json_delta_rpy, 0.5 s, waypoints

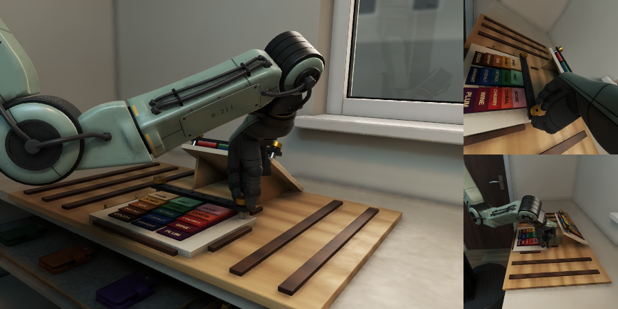R 474 -352 71, 1 -1 -100, 81 58 1, 26, tips 20 34 149, 30 83 151, 8 76 149, -13 48 79. Camera -167 -533 277, 93 31 -20, 32 -95 3

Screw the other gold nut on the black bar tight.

{"arm": {"position": {"x": -5.1, "y": 4.5, "z": -0.3}, "rotation": {"roll": 0.2, "pitch": 0.7, "yaw": -37.4}, "grip": 0.00, "thumb": {"thumb_x": 2.9, "thumb_y": 25.5, "thumb_z": -8.5}, "index": {"index_x": -1.0, "index_y": -18.6, "index_z": -5.2}, "middle": {"middle_x": -1.0, "middle_y": -8.3, "middle_z": -4.0}, "ring": {"ring_x": 0.0, "ring_y": 0.1, "ring_z": -6.0}}}
